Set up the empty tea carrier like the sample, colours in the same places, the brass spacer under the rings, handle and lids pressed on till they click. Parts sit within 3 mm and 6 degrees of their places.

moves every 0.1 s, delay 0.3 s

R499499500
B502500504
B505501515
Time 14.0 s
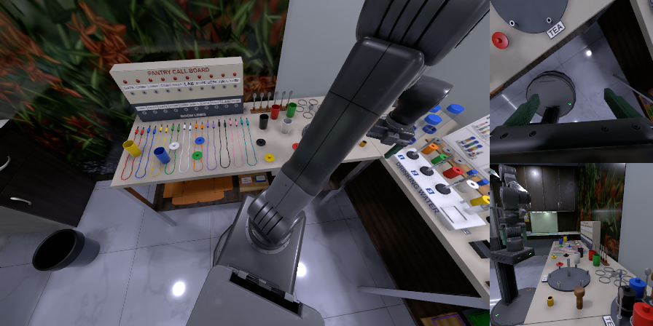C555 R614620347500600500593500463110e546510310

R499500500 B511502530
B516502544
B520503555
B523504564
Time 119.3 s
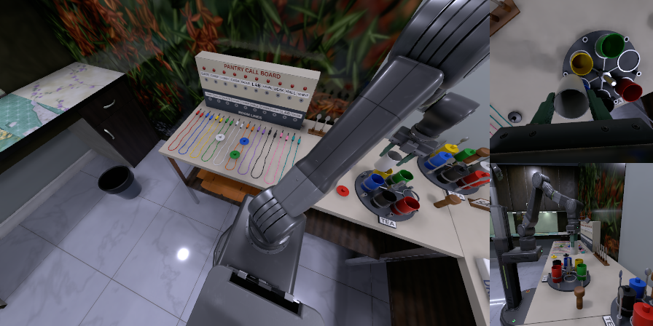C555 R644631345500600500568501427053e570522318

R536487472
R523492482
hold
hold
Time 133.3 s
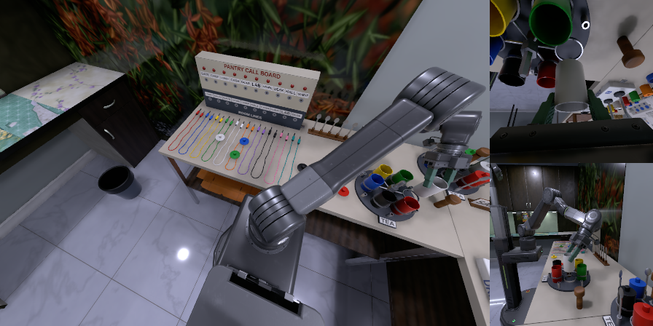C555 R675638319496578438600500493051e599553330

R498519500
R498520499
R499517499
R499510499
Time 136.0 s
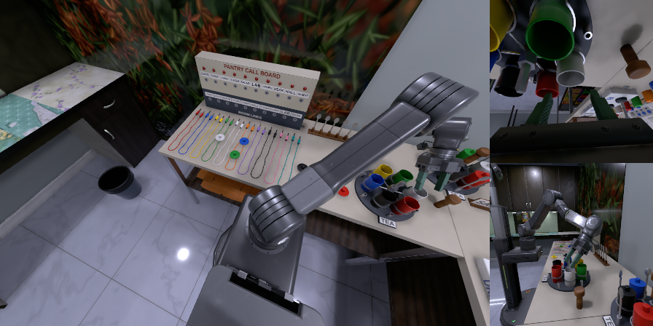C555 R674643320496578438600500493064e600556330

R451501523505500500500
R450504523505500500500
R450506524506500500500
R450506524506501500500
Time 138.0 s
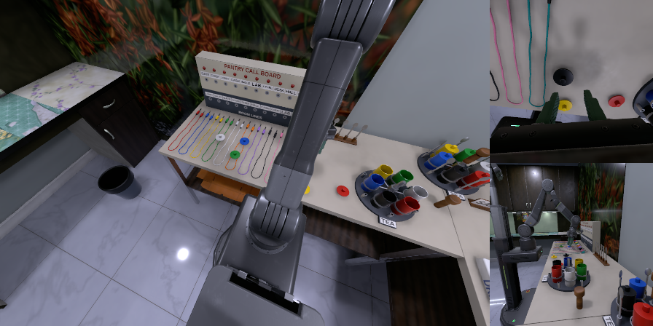C555 R574648369498596472600500493042e541520340

R451505524506500500500
R451505524506500500500
R451505524506500501500
R452505524506500501500
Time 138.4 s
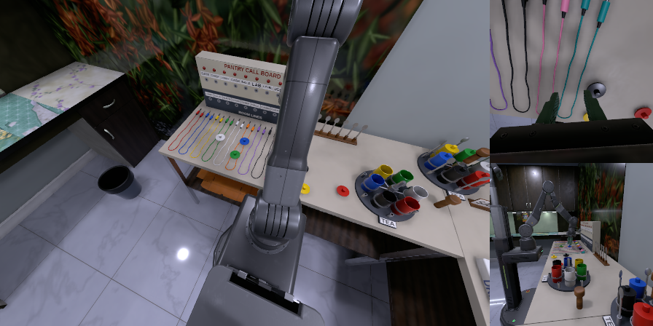C555 R553651380499598479600499494042e530520342

R452506525506500500500
R452506525505500500500
R452505524505500500500
R452505524506500500500
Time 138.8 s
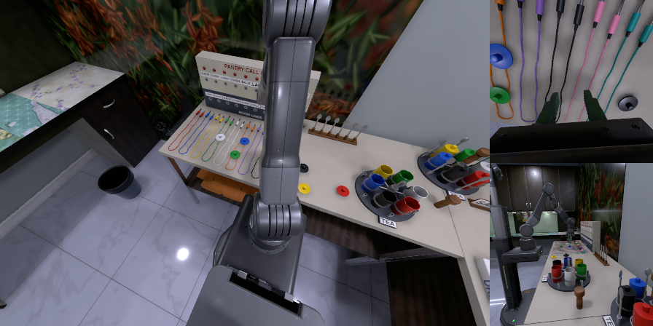C555 R532654391499599487600500494042e519521345

R454505522506500500500
R458504520505500501500
R468503515504500501500
R480501510
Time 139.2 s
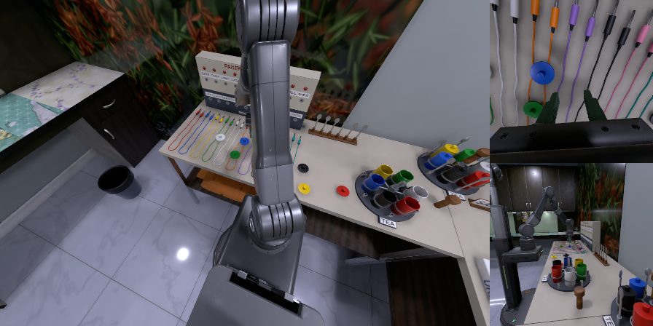C555 R511656402500600495600499494042e508524348

R491500505
R498500501501500500500
R500499499
hold
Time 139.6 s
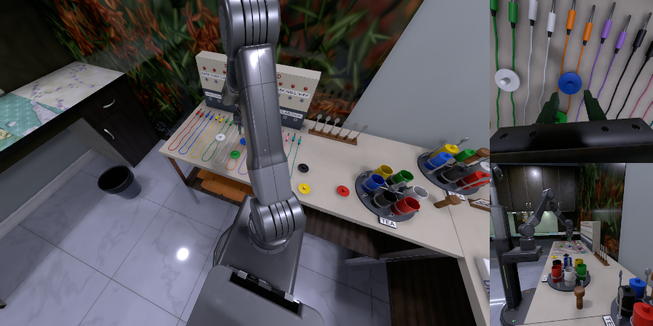C555 R499658408500600499600500494042e500527350

hold
hold
R502499498
hold
hold
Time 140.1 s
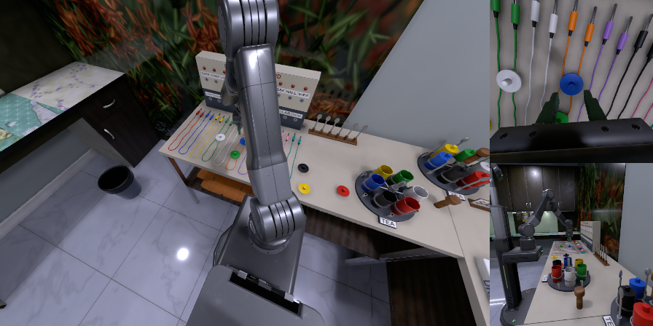C555 R498658408500600500600500494042e499527350

R501500499
hold
hold
R500507499
R500515498
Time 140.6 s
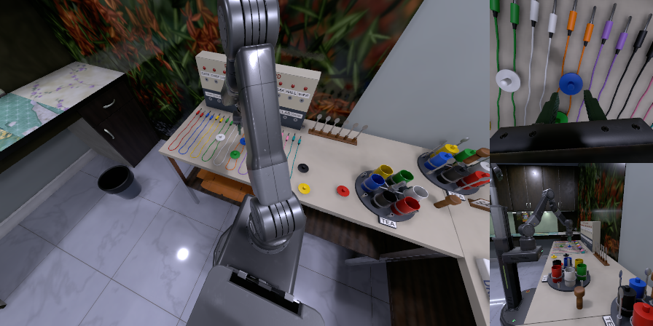C555 R499658408500600500600500494042e500527350

R500523498
R500525499
R500521499
R501514499
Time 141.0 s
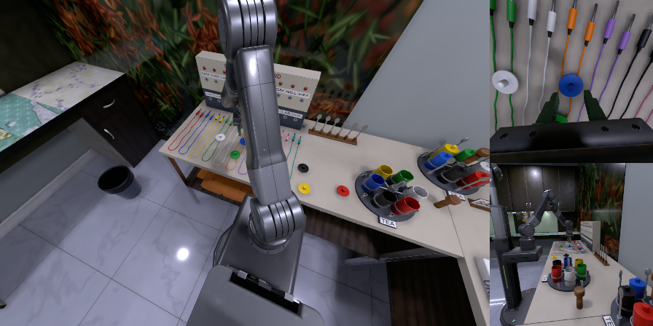C555 R498661408500600500600500494042e499528352

R501507498
hold
hold
R500499500500500500467
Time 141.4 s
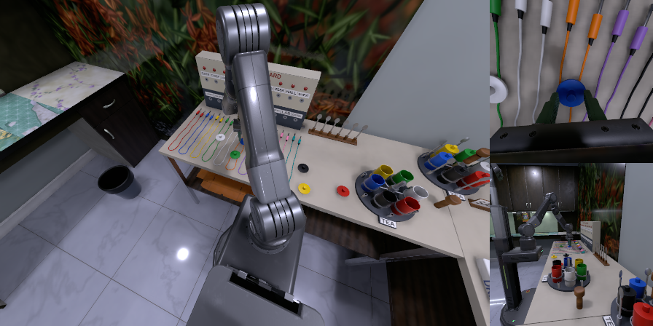C555 R498671408500600500600500494042e497534358

hold
hold
hold
hold
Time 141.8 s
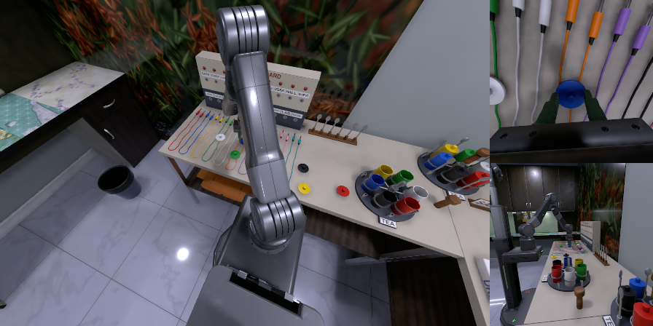C555 R498671408500600500600500494042e497534358

hold
hold
R501499498500500500494
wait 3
R500490499
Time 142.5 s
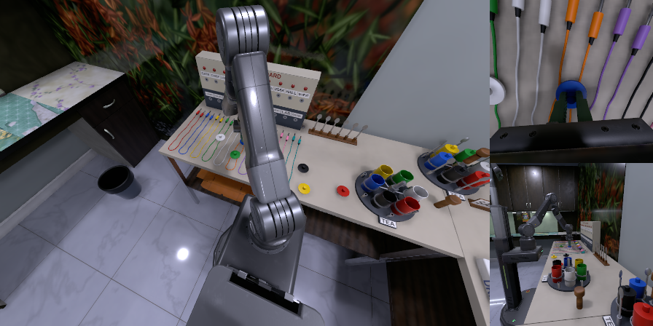C555 R498671407500600500600500494014e497534358

R502480499
R511477494
R522480488
R534484482
R543488477
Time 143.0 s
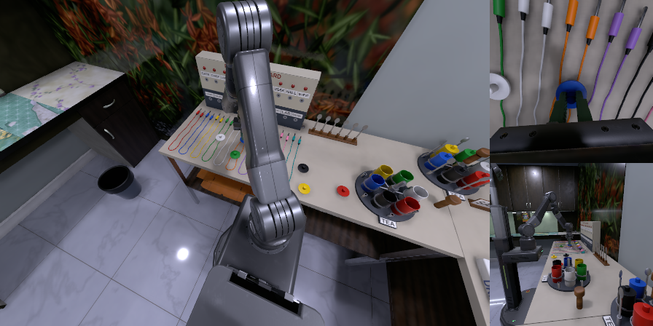C555 R499666407500600500600500494014e498532356

R547491475
R547492475
R547493475
R548493475
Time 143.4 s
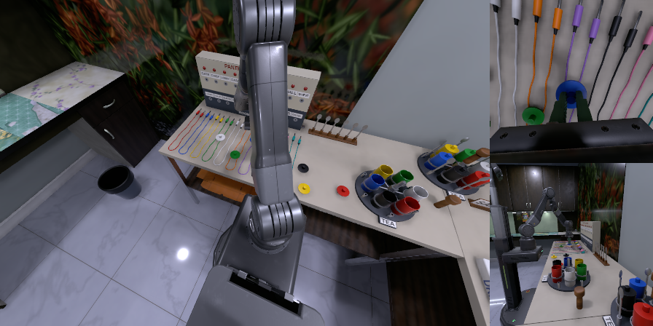C555 R515660399500600500600500494014e506525349

R548492475
R547492475
R547492475
R547493475
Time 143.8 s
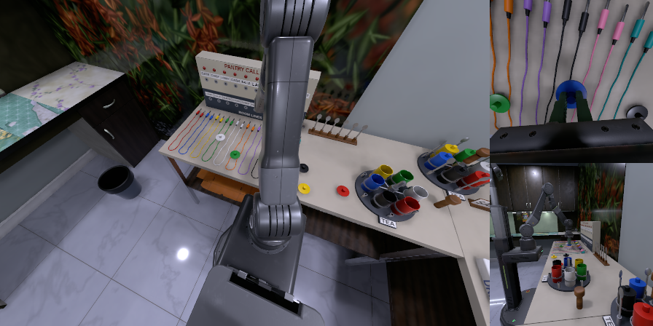C555 R535657389500600500600500494014e518520343

R547493475
R547493475
R548492476
R548492476
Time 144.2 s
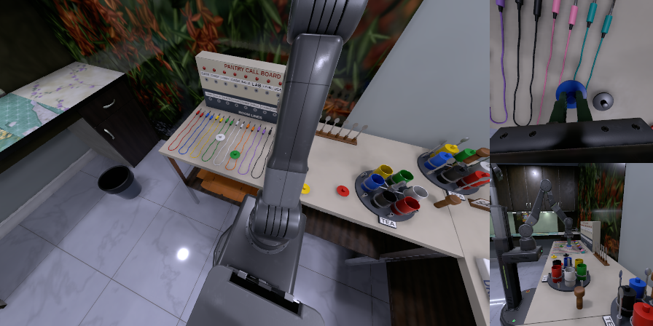C555 R555654378500600500600500494014e529517337

R547492476
R547493476
R547493476
R547493476
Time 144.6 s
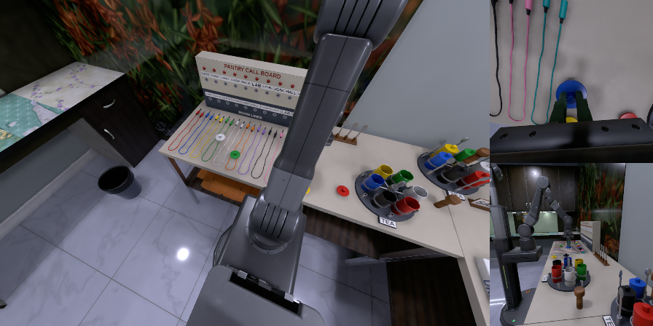C555 R576651368500600500600500494014e539515331

R547492475
R547492475
R547492476
R547493477
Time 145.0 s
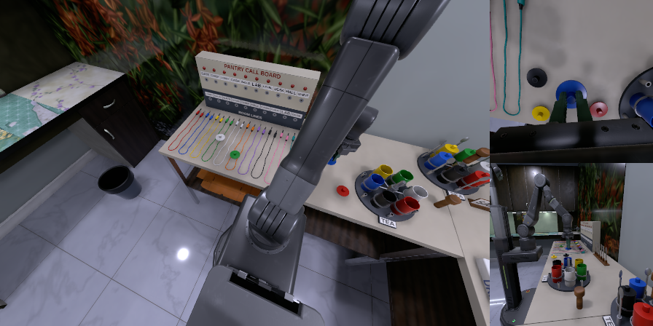C555 R596648357500600500600500494014e549516326

R547493476
R546493476
R543492477
R539493479
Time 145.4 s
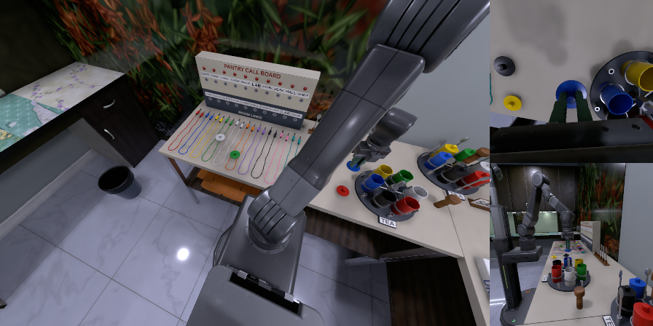C555 R617645347500600500600500494014e559518321

R530495484
R519497489
R508497495
hold
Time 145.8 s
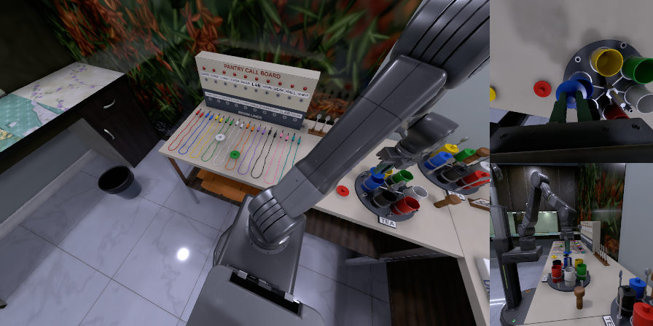C555 R635642337500600500600500494014e569521317

hold
hold
hold
hold
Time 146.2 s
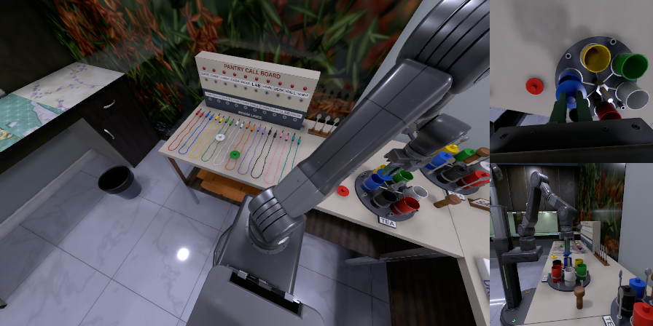C555 R639641335500600500600500494014e571522316

hold
R497500500
hold
R498499500
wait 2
R499509500
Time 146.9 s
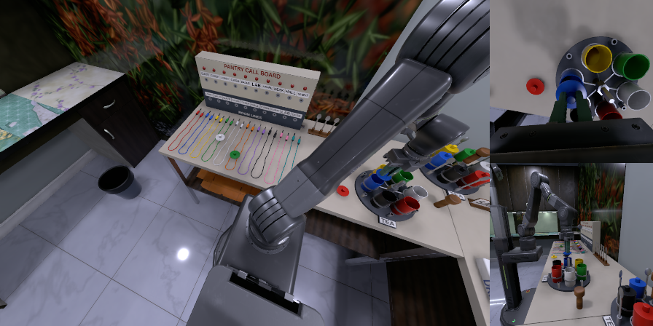C555 R639642336500600500600500494014e571522316

R499519500
R499520500
R499514500
R499511500
R499510500
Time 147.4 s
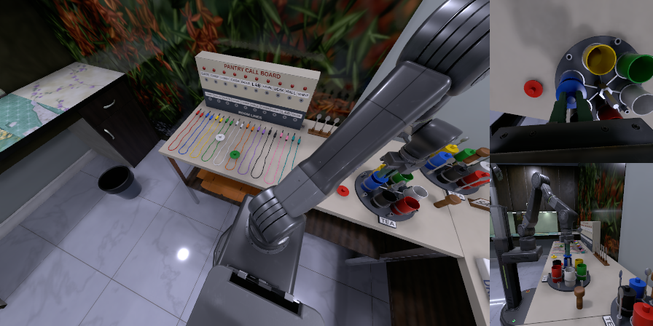C555 R639647336500600500600500494014e573524318

R498511499
R498514499
R499514500
hold
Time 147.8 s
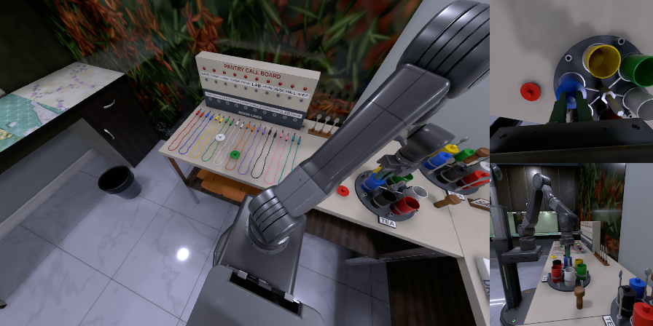C555 R639650336500600500600500494014e576526319

hold
R499506500
R499500500500500500517
R499499500
hold
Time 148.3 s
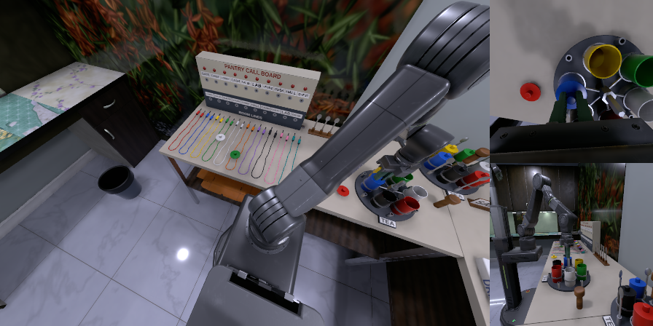C555 R640651336500600500600500494014e577526320

hold
hold
hold
R499489499
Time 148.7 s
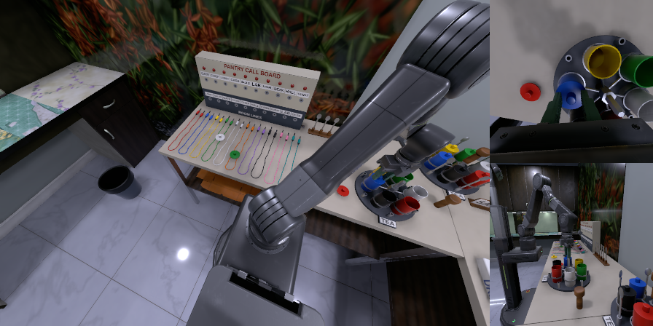C555 R639651336500600500600500494031e576526319

R497479500
R491477502500501500500
R484482506500502500510
R470490512500502500500
R457498517500503500500
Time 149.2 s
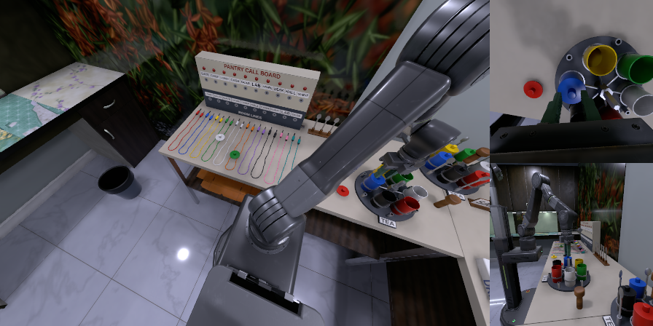C555 R638645336500600500600500494031e573524318

R450504519500503500500
R449506519500503500500
R448507519500504500500
R448507520500504500500
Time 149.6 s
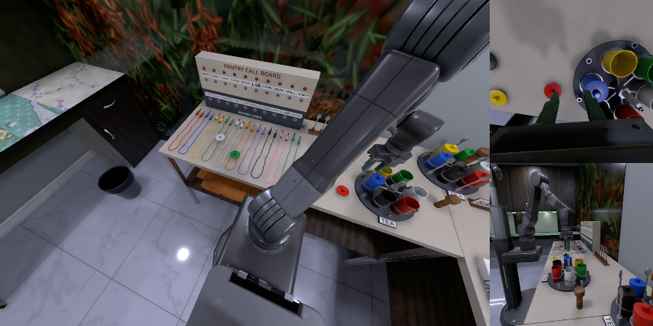C555 R624642342500600500599500489041e564519318

R448507520501503500500
R448507520501503501500
R448507519500503501500
R450509519500503501500
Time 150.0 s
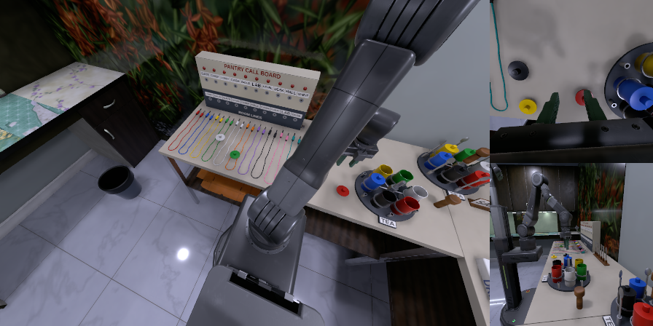C555 R602646351501600499599499484041e553515321

R454513518501504501500
R461518515
R475520510500502500500
R488518505500502500500
